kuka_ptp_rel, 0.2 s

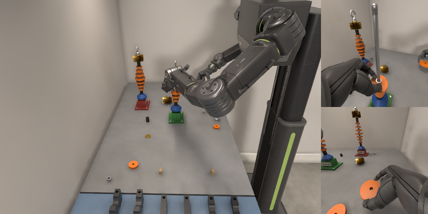R joints -58 41 22 105 120 -30 -37, 246 -368 63, 14 65 -75, 98 -21 0, 35, tips 13 6 105, 13 70 106, 6 37 54, -8 34 49, -18 34 44. L joints 52 32 -79 104 67 -39 36, 418 -65 173, -38 -44 -82, -76 65 0, 7, tips 13 -26 104, 13 -54 105, 6 -38 52, -9 -36 47, -18 -35 42. Torso joints 841. Base. Camera 412 975 663, 7 -87 -49, -100 -5 -4

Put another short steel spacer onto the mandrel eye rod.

R: PTP_REL {A1 -0.07, A2 5.13, A3 1.80, A4 5.64, A5 -5.70, A6 -0.72, A7 9.62}
R: GRIP(19.7)
R: SET_middle({middle_x 0.0, middle_y 1.0, middle_z -1.6})
R: SET_little({little_x -0.2, little_y 1.0, little_z -0.6})
L: PTP_REL {A1 0.88, A2 2.88, A3 0.84, A4 -1.61, A5 5.90, A6 0.57, A7 -5.49}
L: GRIP(16.6)
L: SET_thumb({thumb_x 0.0, thumb_y 8.1, thumb_z 0.0})
L: SET_index({index_x 0.0, index_y -7.1, index_z 0.0})
L: SET_middle({middle_x 0.0, middle_y 0.5, middle_z 3.6})
L: SET_ring({ring_x 0.3, ring_y 0.4, ring_z 1.2})
L: SET_little({little_x -0.4, little_y 1.0, little_z 1.1})
